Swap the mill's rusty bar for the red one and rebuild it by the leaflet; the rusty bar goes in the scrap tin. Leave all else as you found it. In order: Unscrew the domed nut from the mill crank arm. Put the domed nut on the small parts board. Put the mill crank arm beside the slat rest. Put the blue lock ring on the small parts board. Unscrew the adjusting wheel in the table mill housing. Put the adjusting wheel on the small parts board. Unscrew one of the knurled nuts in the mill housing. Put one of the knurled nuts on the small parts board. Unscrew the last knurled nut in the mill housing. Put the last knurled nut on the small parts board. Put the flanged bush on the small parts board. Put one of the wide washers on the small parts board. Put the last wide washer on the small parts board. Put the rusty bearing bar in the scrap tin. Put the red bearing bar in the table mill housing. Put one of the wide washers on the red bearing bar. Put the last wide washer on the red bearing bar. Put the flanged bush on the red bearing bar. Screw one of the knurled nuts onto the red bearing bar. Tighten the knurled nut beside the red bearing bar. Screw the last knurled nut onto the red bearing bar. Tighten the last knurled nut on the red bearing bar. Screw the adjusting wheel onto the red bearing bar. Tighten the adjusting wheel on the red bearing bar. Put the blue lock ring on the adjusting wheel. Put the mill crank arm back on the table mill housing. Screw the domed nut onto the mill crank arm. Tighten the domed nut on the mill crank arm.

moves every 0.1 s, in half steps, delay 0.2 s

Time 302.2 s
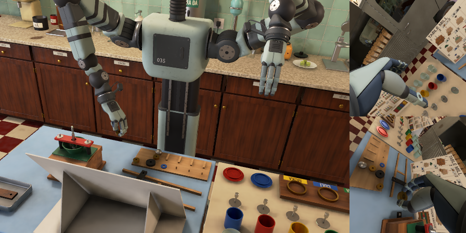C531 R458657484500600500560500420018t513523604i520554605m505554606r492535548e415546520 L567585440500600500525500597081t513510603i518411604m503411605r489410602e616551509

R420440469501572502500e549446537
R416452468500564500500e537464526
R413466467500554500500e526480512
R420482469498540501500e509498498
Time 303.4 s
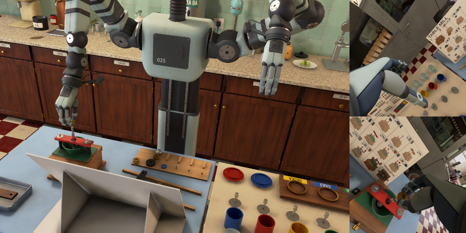C531 R422640470500600500474500403018t513523604i520554605m505554605r492536547e424532530 L567585440500600500525500597081t513510603i518411604m503411605r489410602e616551509

hold
R500506503
R500516503
R500522503500502500500
R497524503
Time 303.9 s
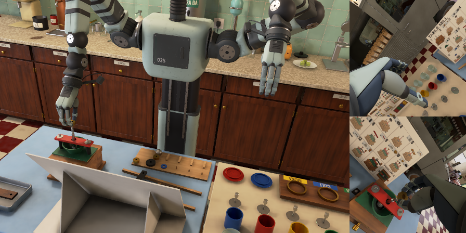C531 R422641470500600500474500403018t513523604i520554605m505554605r492536547e424532530 L567585440500600500525500597081t513510603i518411604m503411605r489410602e616551509

R497520503
R497518503
R498514501
R498510501
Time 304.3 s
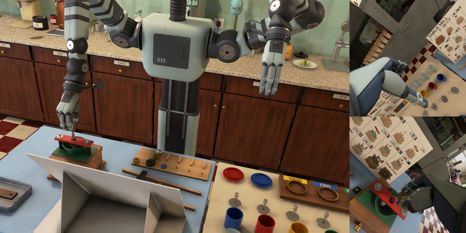C531 R422646470500600500474500404018t513523604i520554605m505554605r492536547e423535526 L567585439500600500525500597081t513510603i518411604m503411605r489410602e616551509

R498506501
R500506503t500516495m500492497
R500504503
R501502504
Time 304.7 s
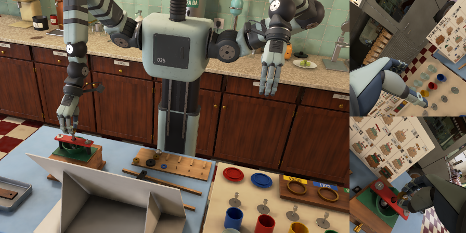C531 R422649470500600500474500404018t513523604i520554605m505554605r492536547e422538524 L567585440500600500525500597081t513510603i518411604m503411605r489410602e616551509

hold
R501500504
hold
hold
